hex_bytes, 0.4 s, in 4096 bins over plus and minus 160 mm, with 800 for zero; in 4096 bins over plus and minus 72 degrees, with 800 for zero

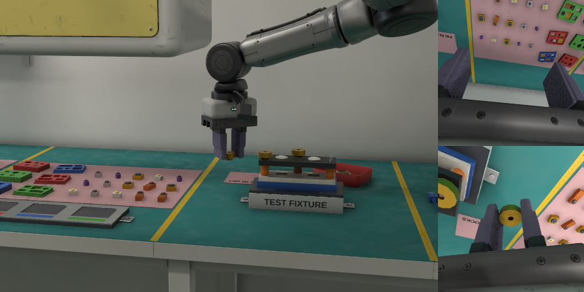R 19 267 1127, 0 100 0, -91 0 -41, 26. L -195 74 1161, 0 100 0, -98 0 18, 94. Base. Camera 369, 0 22 97, 100 0 0

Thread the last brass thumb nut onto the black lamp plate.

9536666A17FE7F92E7FFF800800800800800800000800800800
